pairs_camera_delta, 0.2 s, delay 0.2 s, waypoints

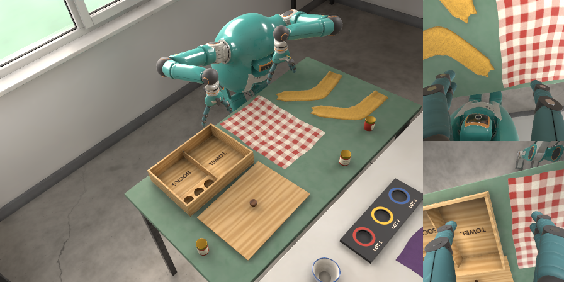R 25 -117 1790, 13 68 72, 83 -47 29, 126, tips 0 -75 146, 12 74 147, -12 74 147. L 347 -329 1886, 13 68 72, -86 44 -26, 126, tips 0 75 145, 12 -74 147, -12 -74 147. Base. Camera 1368, -13 -68 -72

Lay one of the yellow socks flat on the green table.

R: position x=+0 y=+0 z=+1 rotation rx=-0.6 ry=-3.1 rz=-4.1 | L: position x=+0 y=+0 z=+0 | base forward=+0 left=+0 turn_left=+0.0
